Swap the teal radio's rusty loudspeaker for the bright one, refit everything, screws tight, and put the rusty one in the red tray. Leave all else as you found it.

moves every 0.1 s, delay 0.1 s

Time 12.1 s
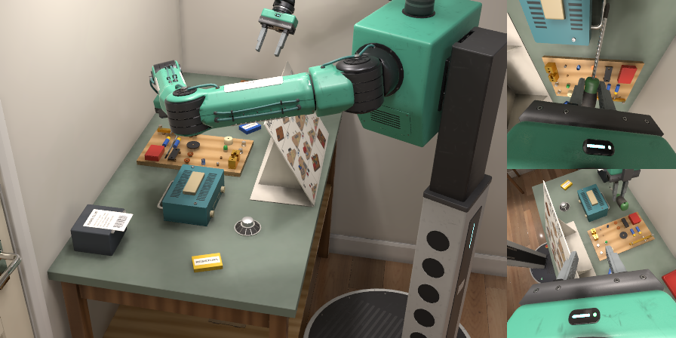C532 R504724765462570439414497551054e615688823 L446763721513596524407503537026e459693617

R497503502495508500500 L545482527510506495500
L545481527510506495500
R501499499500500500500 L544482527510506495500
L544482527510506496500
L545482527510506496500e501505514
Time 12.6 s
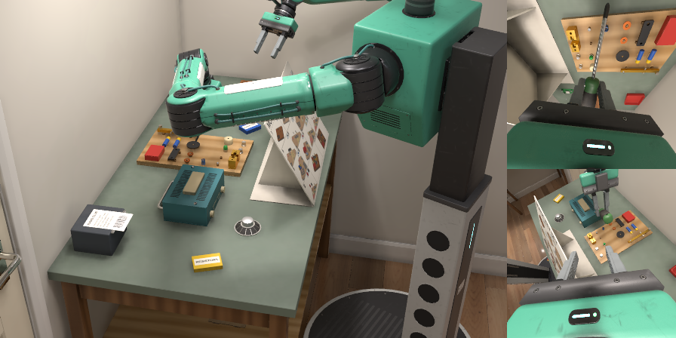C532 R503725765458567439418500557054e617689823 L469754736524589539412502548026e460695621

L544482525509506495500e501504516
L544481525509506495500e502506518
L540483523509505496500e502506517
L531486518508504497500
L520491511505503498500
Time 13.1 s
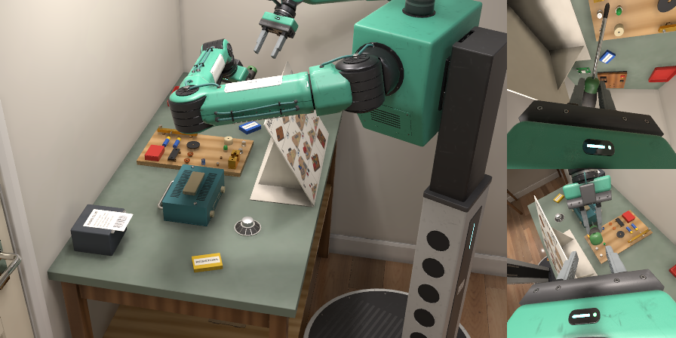C532 R503725765458567439418500557054e617689823 L490745749534580549417500556026e460697628

L511495505
R500499499
hold
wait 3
R501499498
R502498498 L500499498
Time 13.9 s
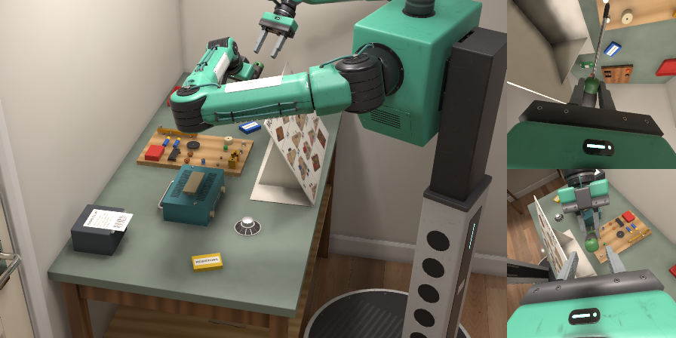C532 R503725765458567439418500557054e617689823 L493744750535579550418500558026e460698630

hold
L501499498
hold
hold
B500500503
B500501513
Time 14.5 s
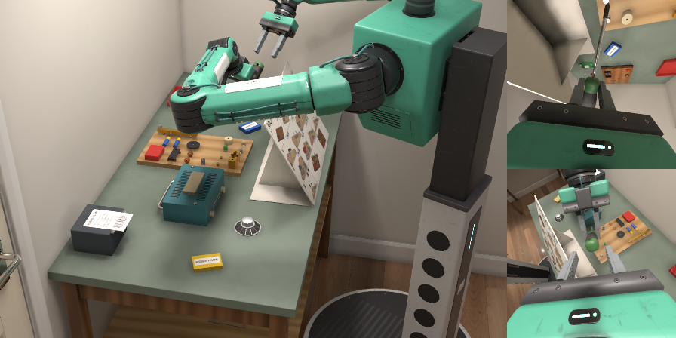C532 R503725765458567439418500557054e617689823 L493744750535579550418500557026e460698629

B500503528
B500505542
B500506554
R499499496 B500507564
B499508571
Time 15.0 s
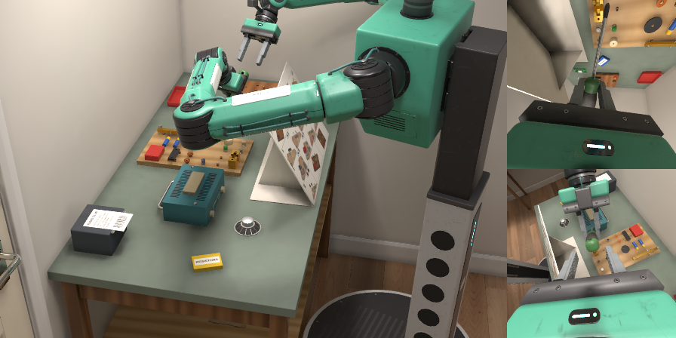C532 R486725744468567433410500543054e589689820 L478744727526579555410500543026e467698603

B499508574
B499508573
B500508569
B500507564
B500506554
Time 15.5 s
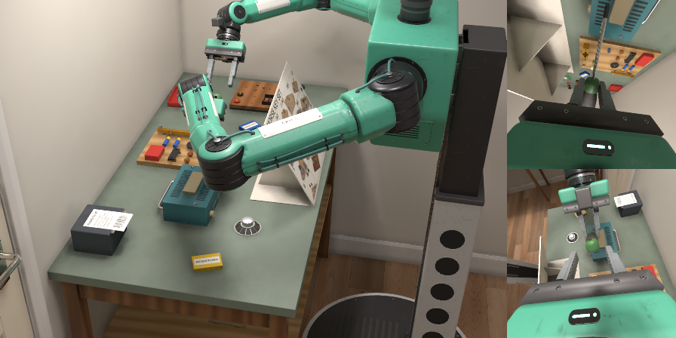C532 R468725706487567427402500518054e547689806 L465744687511579561402500518026e485698564

B499505542
B500503528
B500501513
hold
hold
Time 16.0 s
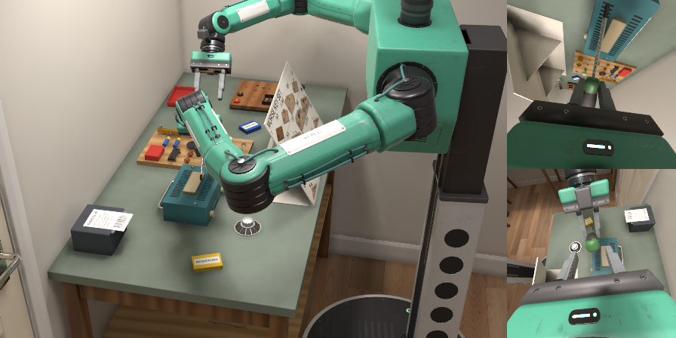C532 R464725691494567426400500509054e533689798 L462744673506579561400500509026e494698552

hold
hold
hold
R500504493
R499511487
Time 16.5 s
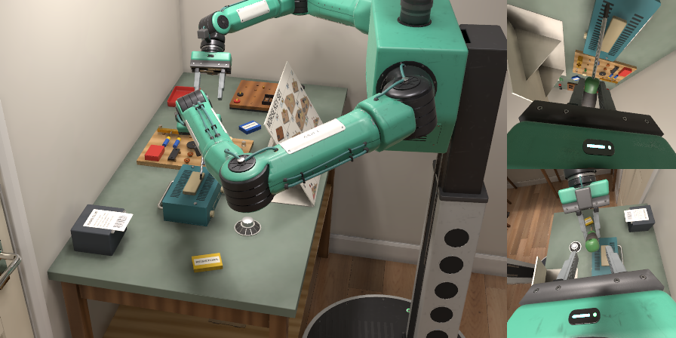C532 R464725691494567426400500509054e533689798 L462744673506579561400500509026e494698553

R498517481
R498520477
R498522474
R499521475
R500517479
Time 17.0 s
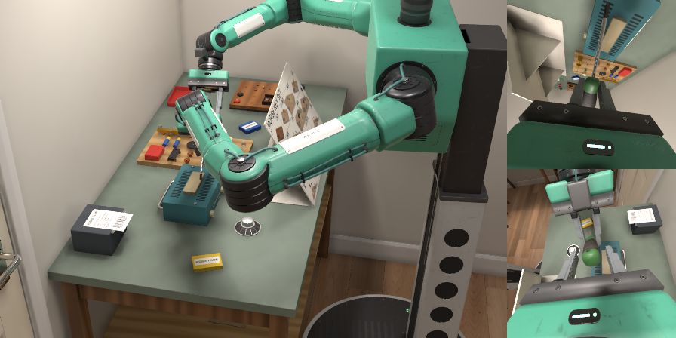C532 R462736679494567426400500509054e526695791 L462744673506579561400500509026e494698553

R500513485
R500507492
R501502497
hold
R502498500500500500460
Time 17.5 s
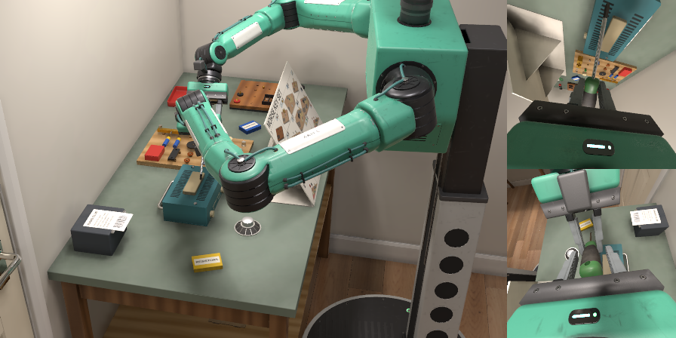C532 R462740675494567426400500509054e524697788 L462744673506579561400500509026e494698553

R501499500500500500460
R501499499500500500460
R501499499500500500490
R501499500500500500490
R501499500500500500490
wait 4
L502499500500500500524
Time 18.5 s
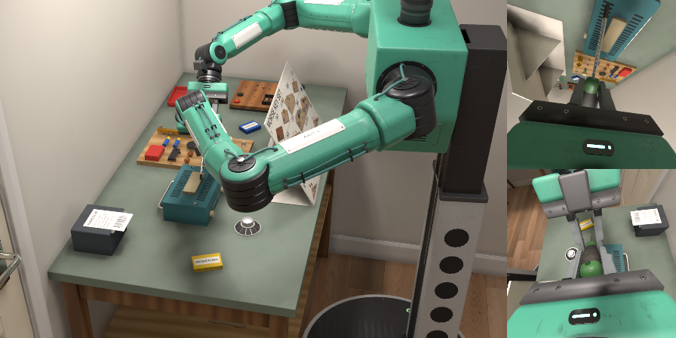C532 R462740675494567426400500509033e524697788 L462744673506579561400500509026e494698553

hold
hold
hold
L500497497
L500492494
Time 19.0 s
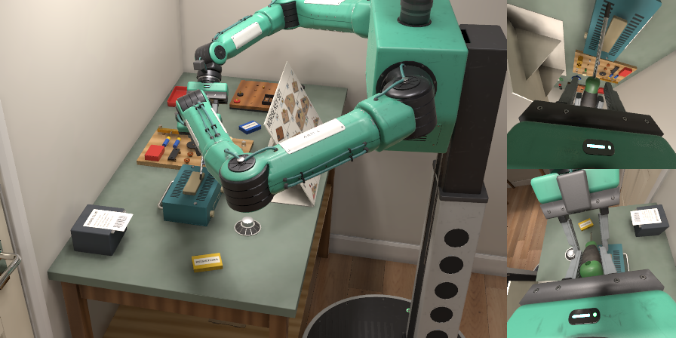C532 R462740675494567426400501509033e524697788 L462744673506579561400500509050e494698552

L500486489
L500480485
L500479484
L500483487
L499491493499497497460
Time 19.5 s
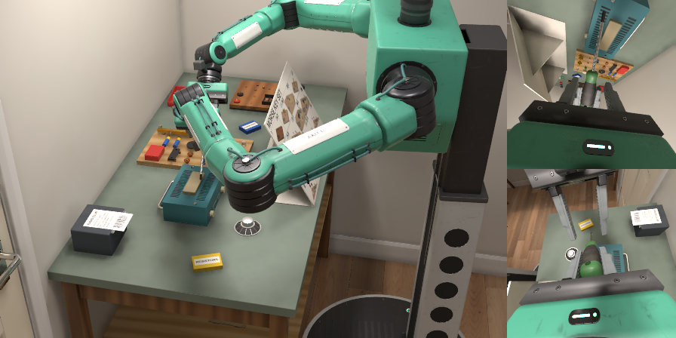C532 R462740675494567426400500509033e524697788 L462735666506579561400500509050e496694547

L497501497498491493460
L495509499496483486460
L492515500494475478473e494499511
L490518500492469473500e492498515
L489519500491466471500e492499516
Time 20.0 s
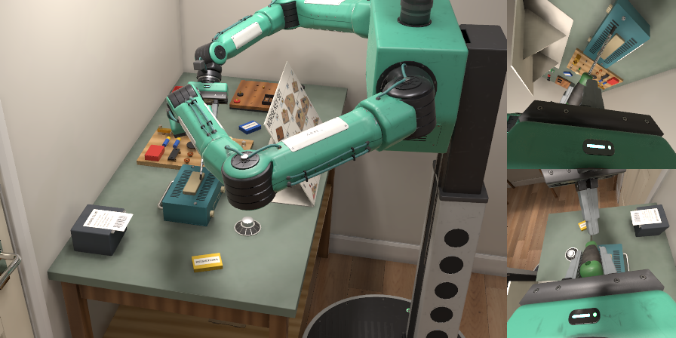C532 R462740675494567426400501509033e524697788 L458741666510582557409530472000e494693550

L490519500492465470500
L490519500492465470500
L490519499491465470500
L490519500491465470500e494505517
L490519500491465470500e494506518
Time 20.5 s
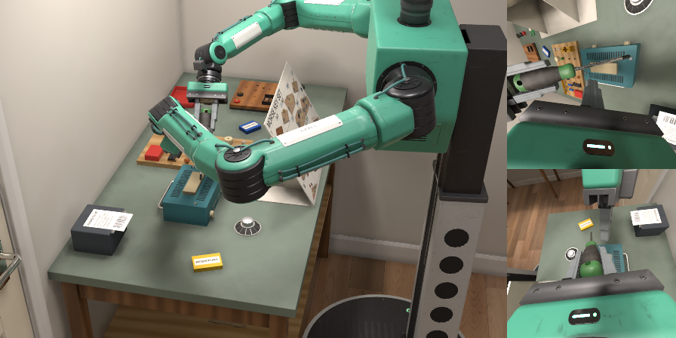C532 R462740675494567426400500509033e524697788 L452752666521582553471557423000e491695558

L489518501492466471500e495507517
R501499496504499501500e492492494 L489518501492466471500
R499499489512498501500 L489518501491465471500
R496499478523495500500 L490518500491465470500
R492500468534492500500 L490518500492465471500
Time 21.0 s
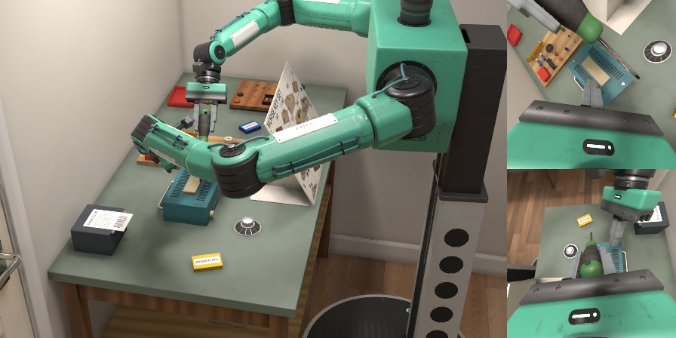C532 R461741671496579438400499504033e516689781 L445762667530576557552537423000e489700566

R490498463542490500500 L490517500492467472500
R490495463544490501500e452448399 L492516500493470474500e499508513
R493497471535492501500e470463413 L494517500495477481500
R496503484521496501500 L496519500497487490500
R499507495509498501500 L499522502498495496500
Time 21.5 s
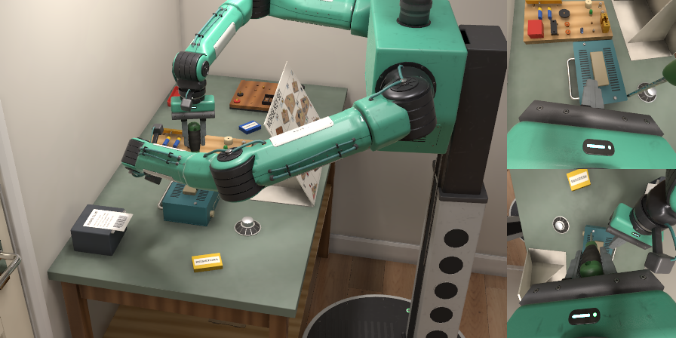C532 R456741655500600498401500489033e496668740 L440772666531570564589501455000e489705571

L500522504
R501500502500500500500 L501517503
R502499500 L501508500
hold
hold
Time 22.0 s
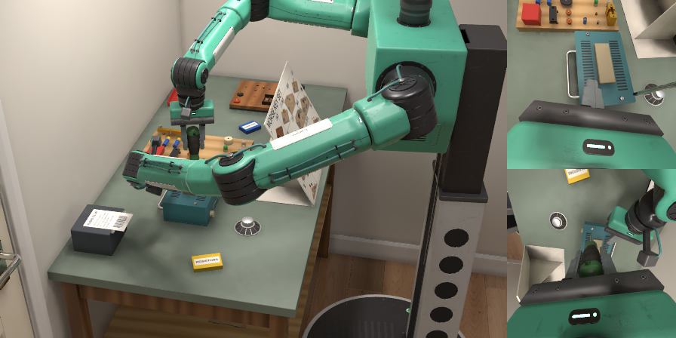C532 R456742655500600500401500488033e496669737 L440779667531570564590500456000e490709574

hold
hold
hold
R501499502 L501498501
hold
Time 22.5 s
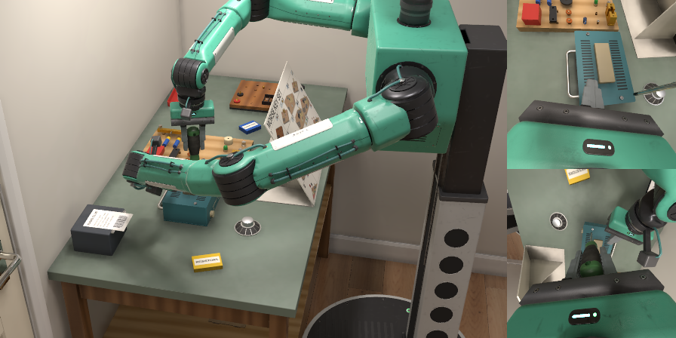C532 R456742655500600500401500488033e496669737 L440779667531570564590500456000e490709574

hold
L502499501
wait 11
R500505500500499500500 L500502503500501500500
R499512499 L499506505500503501500
R499516500 L500510505
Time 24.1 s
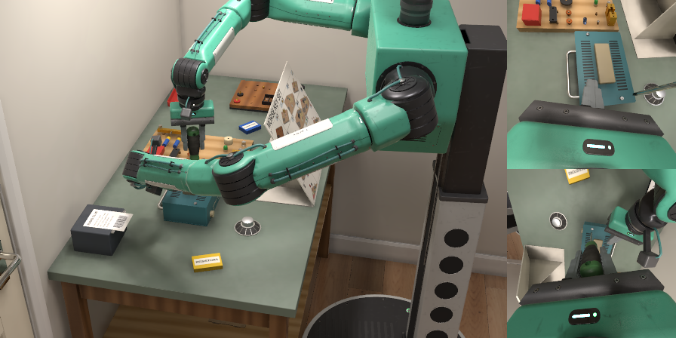C532 R456744655500600500401500487033e496670737 L440780668532570564589500455000e490710576

R499516500 L501512502
R500515500 L502511501
R502513500500496500500 L502509501
R501509500500475500500e499506496 L502506500
R500506501500454500500e499504496 L502506500499500500500
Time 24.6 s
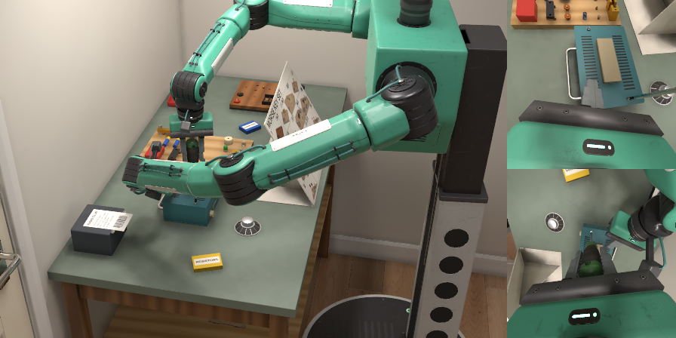C532 R455752654499600500402500481033e495674736 L439784669532570563589501454000e490713579

R501506501500443499500e500508500
R501506501500441499500e500510501
R500506501500440499500e500508500
R500506501500441499500e500507500
R501505501500441499500e500507500
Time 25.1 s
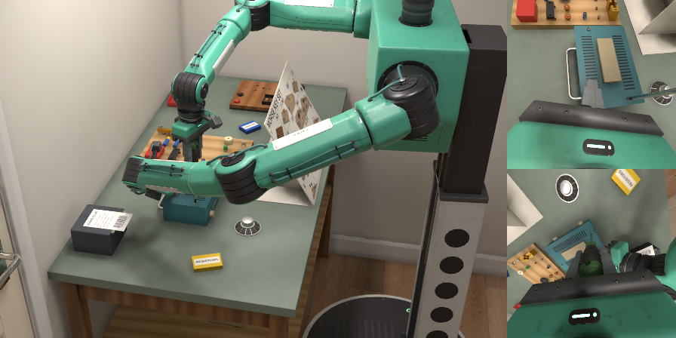C532 R455752654500600500468500405033e495676736 L439784669533570563589501454000e490713580

R501505500500441499500e500506499
R501505500500440499500e499506498
R501505500500441500500e499505499
R501505501500440500500e500506500
R501505501500441500500e500507500
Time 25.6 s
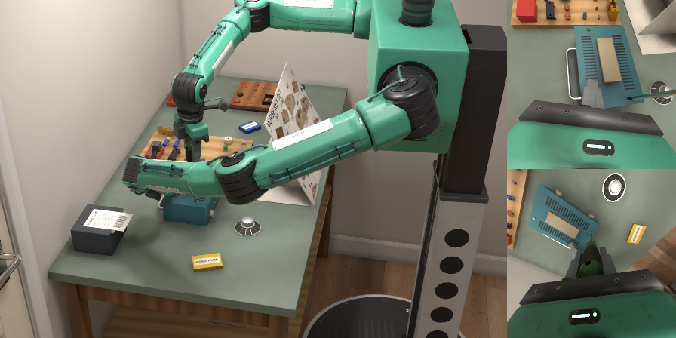C532 R455752654500600501569501428033e495677736 L439784669533570563589501454000e490713580

R501505501500441499500e500506500
R501505501500441499500e500504500
R501505501500441500500e500505499
R501505501500440500500e500505501
R501505501500440499500e500506501 Le499500505
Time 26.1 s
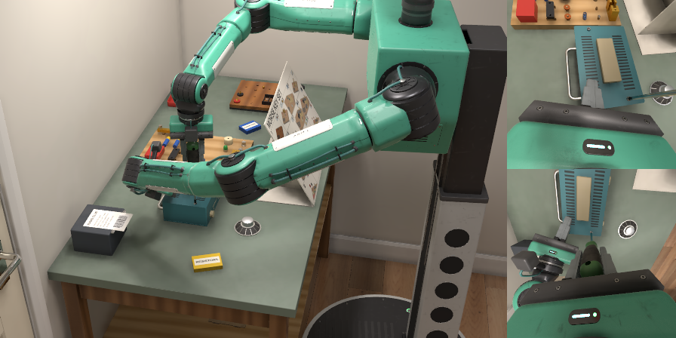C532 R456752654500600501596500527033e495677736 L439784669533570563589501454000e490713580

R501505501500440499500e500507500
R501505501499440499500e500505501
R501505501499441499500e500505501 Le501504503
R501505501500441500500e500507500
R501505501500441500500e500505500
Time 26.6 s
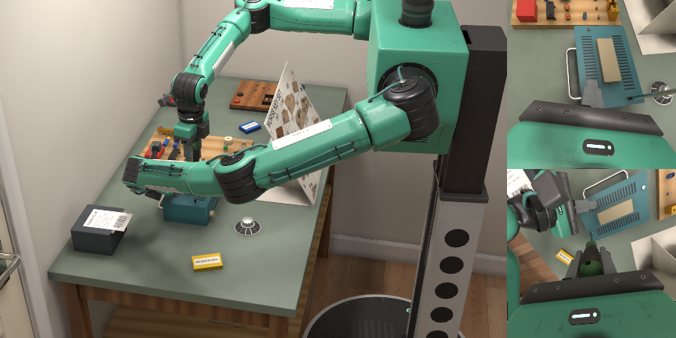C532 R455752654500600501520499598033e495678736 L439784669533570563589501454000e490713579

R501505501499440499500e500505501
R501505501499445499500e500505500
R501505501500465499500
hold
hold
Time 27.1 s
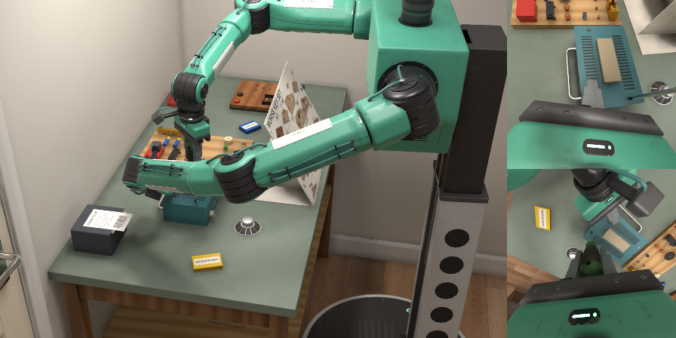C532 R455752654500600501440499580033e495678736 L439784669533570563589501454000e490712580

R502505501499499500500
hold
hold
R501499500500503499500 L502507500
R501495500500510499500 L502508501
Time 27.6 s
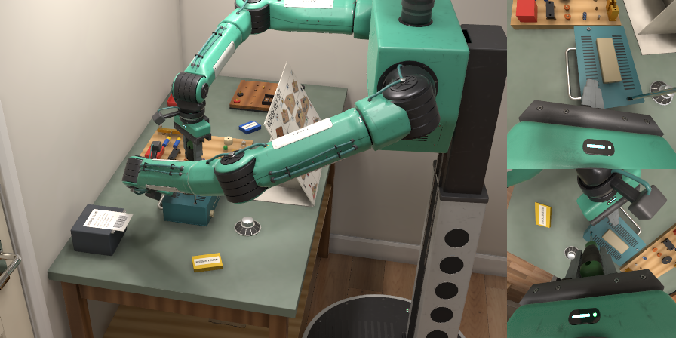C532 R456752655499600500439499579033e495678737 L439784669533570563589501454000e490712580

R501494500500529499500
R500496501499548500500e499498499
R500499501499557500500e499498499
R500499501500558500500
R500499501500559500500
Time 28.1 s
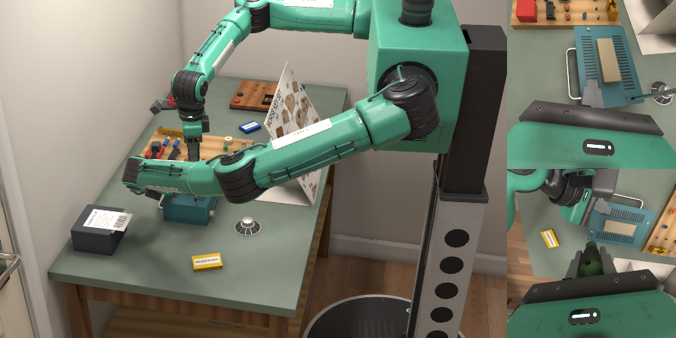C532 R456751654500600500507500600033e495677737 L439784669533570563588500453000e490713580

R500499500500560501500e499500498
R501500501500559500500e500497496
R501499501500558500500
R500499501500560500500e500499499
R499499501500559500500
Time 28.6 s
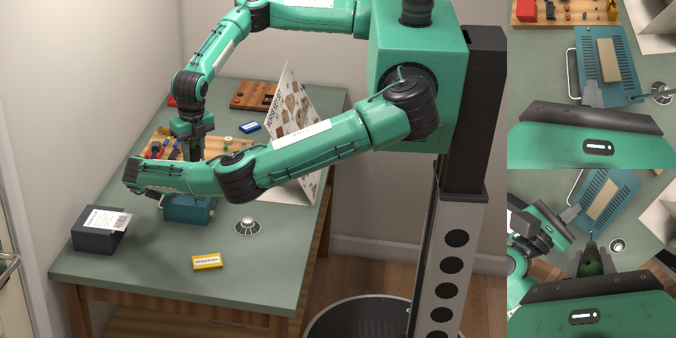C532 R456751654500600500592500540033e495676737 L439784669533570563588500453000e490713580

R500500501500560500500e500497498
R500500500500559500500
R500499500500559500500
R500500501500559500500e500500499
R500500502500560501500
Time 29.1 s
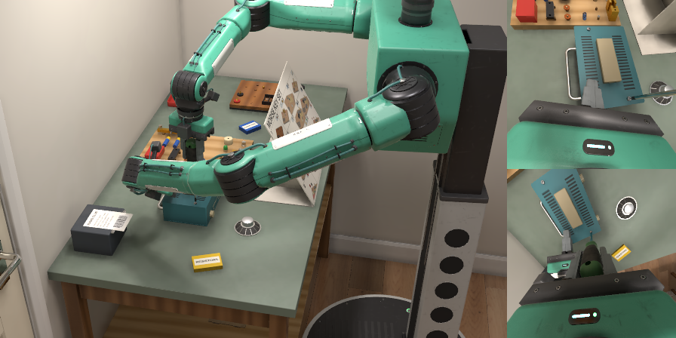C532 R455751654500600500577500436033e495676736 L439784669533570563588500453000e490712580

R500499502499560501500e500497500
R501500501499559500500
R500499501499559500500e500497499
R500499501500560500500
R500499501500560500500e500496498
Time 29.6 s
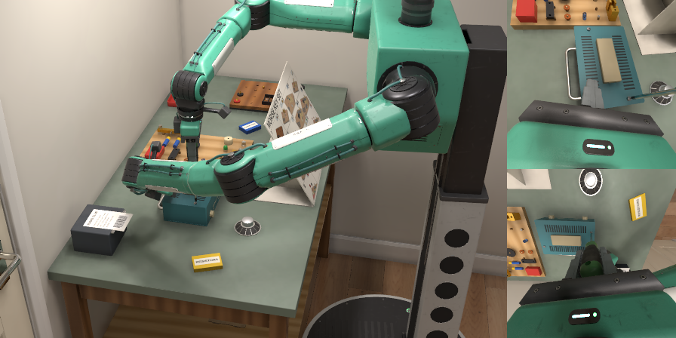C532 R455751654500600500478500402033e495674736 L439784669533570563588500453000e490712580

R501500501500559500500
R500500501500555501500
R500504501500535501500
R500507501500510500500
R500506501500478500500e500503499
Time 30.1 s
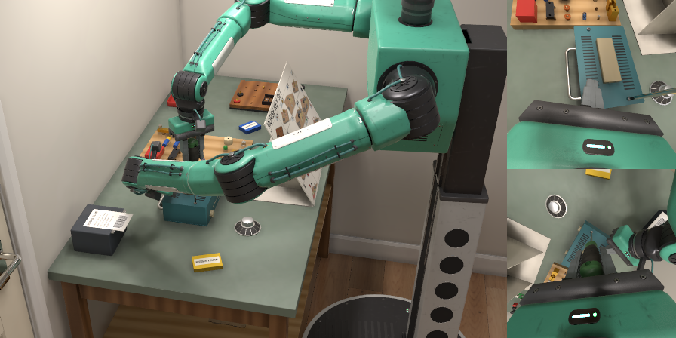C532 R455752654500600500412500452033e495674735 L439784669533570563588500453000e490712580

R501504501500453499500e500503499
R501503501500442499500e500505500
R501503501500439499500
R501503501500439499500e499507498
R501503501500440499500
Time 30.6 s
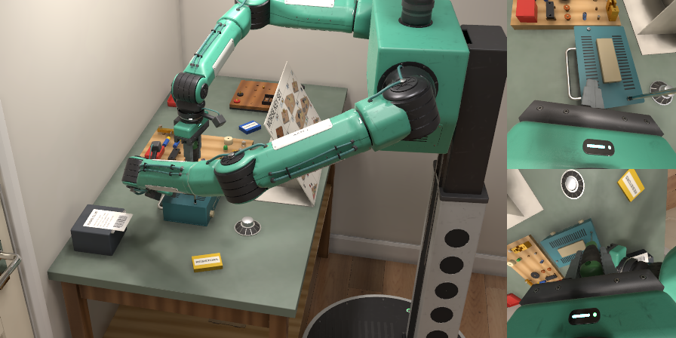C532 R455752654499600500482500402033e495675736 L439784669533570563589501453000e490713580

R501503501500440499500e499506498
R501503501500438499500
R501503500500439499500
R501503500500439499500e500506499
R501503501500440499500
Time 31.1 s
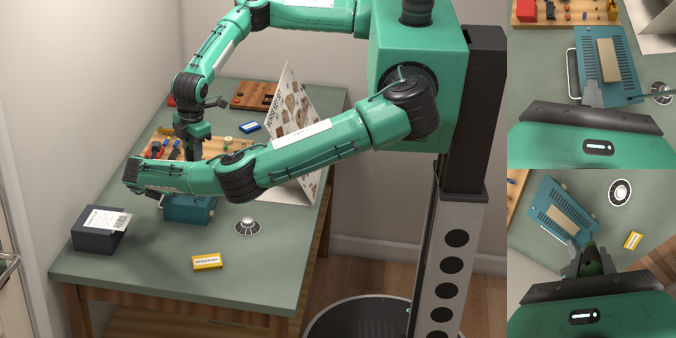C532 R455752654500600500580501439033e495676736 L439784669533570563589501453000e490713580

R501503501500438499500e499505499
R501503501500439500500
R501503501500439499500e499503499
R501503501500439499500
R501503501500439500500e499504498
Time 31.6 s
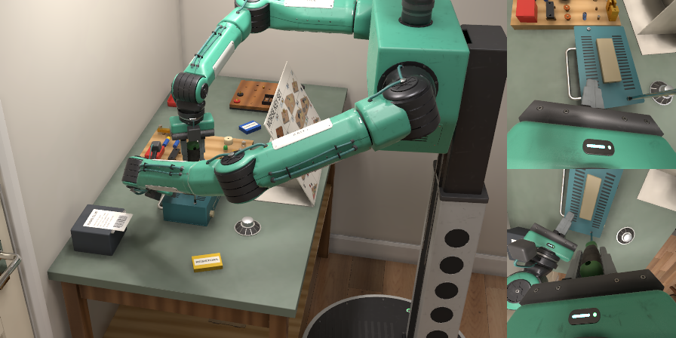C532 R455752654500600500590500544033e495677736 L439784669533570563589501453000e490713580

R501503501500438500500
R501503501500439499500e500503500
R501503501500439499500
R501503501500439499500
R501503501500439499500e500503500
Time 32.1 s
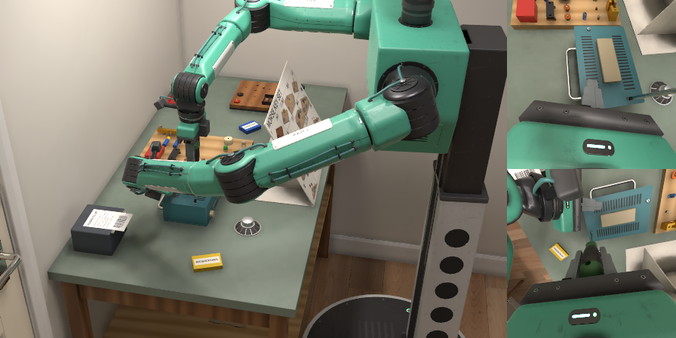C532 R455752655499600500500500600033e495678737 L439784669533570563589501453000e490713580

R501503501500443499500
R501503501500464499500
R501503501500486499500
hold
hold
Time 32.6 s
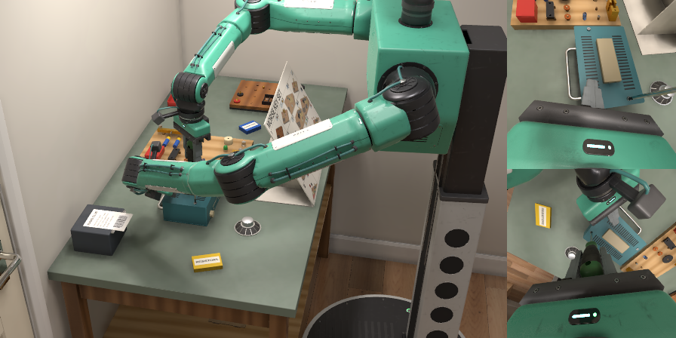C532 R455752655500600500439500579033e495678737 L439784669533570563589501453000e490713580

R501499501500502500500
R501495500500509500500
R501494500500528499500e500496498
R501496500500548500500e500497499
R500499501500557501500e500499499
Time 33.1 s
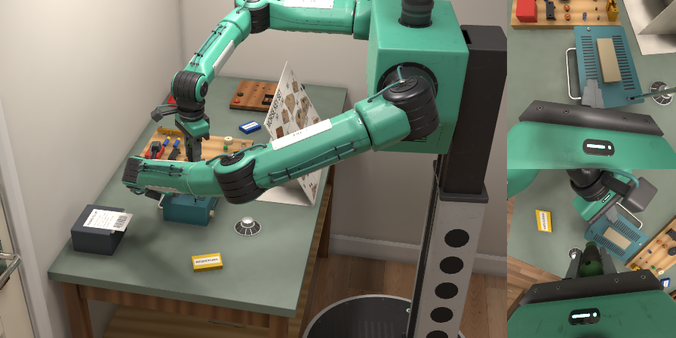C532 R456751654500600500465500594033e495677737 L439784669533570563588500453000e490713580

R500500501500559500500
R500499501499559500500e500499499
R501499500500558500500
R500499501500559500500e500499499
R500500501500560500500
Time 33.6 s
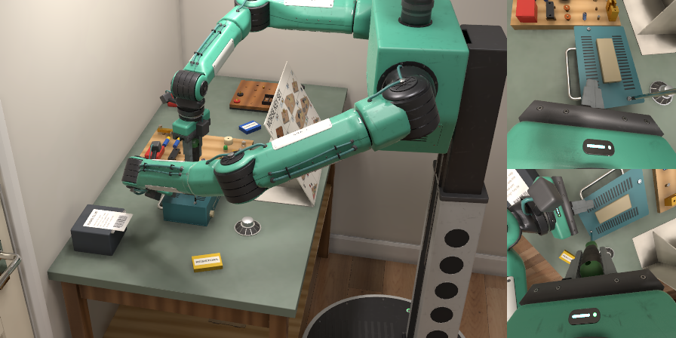C532 R456751654500600500566500575033e495676736 L439784669533570563588501453000e490712580

R500499501500560501500e500498499
R501500500500559501500e500496498
R500499500500558500500
R500500501499559500500e500499499
R500500501499559500500
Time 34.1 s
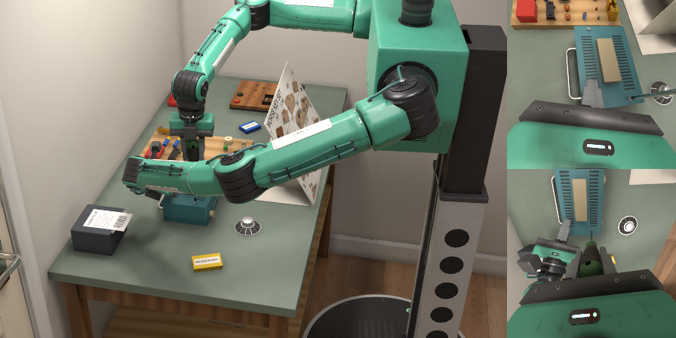C532 R455751654500600500597500475033e495675736 L439784669533570563588501453000e490713580

R500500502500560500500e500499499
R500499501500559500500
R500499501500559500500e500496498
R500500501499560500500
R500499501500559501500e500496498
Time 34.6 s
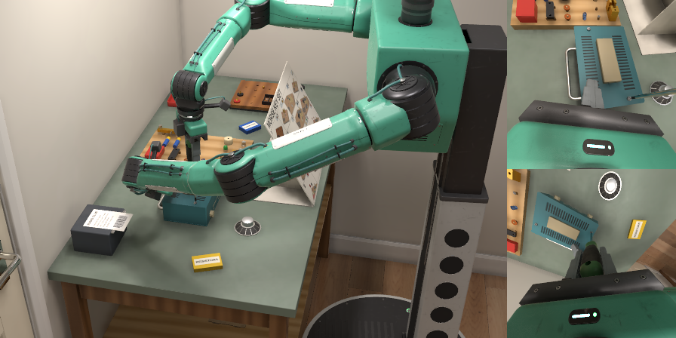C532 R455751654500600500521500402033e495673736 L439784669533570563588501453000e490713580

R501499501500559500500
R501499501500559500500e500496498
R500500501499559500500
R500500501499556501500
R500504501500536501500e500499498
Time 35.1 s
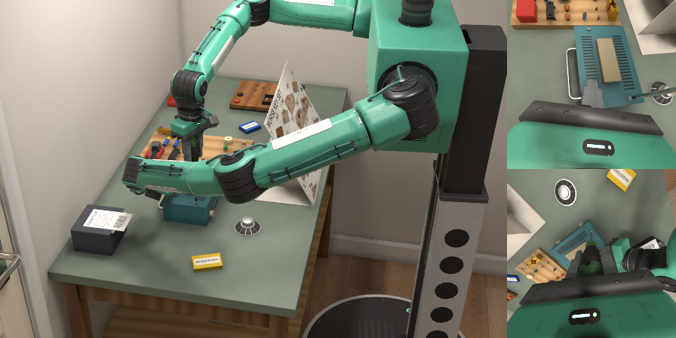C532 R455751654500600500424500436033e495672735 L439784669533570563588501453000e490713580

R500507501500509500500
R500506501500478500500
R501504501500453499500
R501503501500442499500e499509499
R501503501500440499500
